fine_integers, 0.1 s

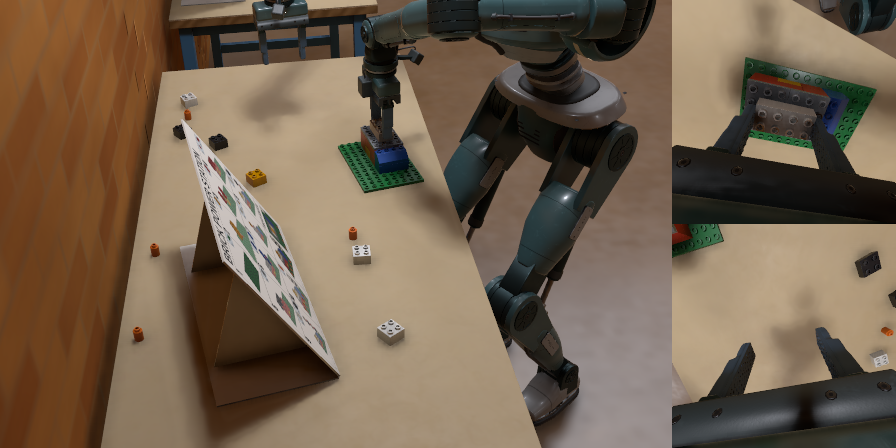R 371 -378 171, 0 0 -100, 94 -34 0, 71. L 292 -133 76, 0 -1 -100, 32 95 -1, 62. Base. Camera 1271 1176 977, -45 -69 -58, -82 57 -4
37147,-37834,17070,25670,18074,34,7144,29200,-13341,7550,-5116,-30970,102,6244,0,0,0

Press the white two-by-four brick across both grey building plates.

37212,-37886,16977,25681,18084,23,7144,29202,-13344,6011,-5112,-30945,98,5376,-20,-6,-2
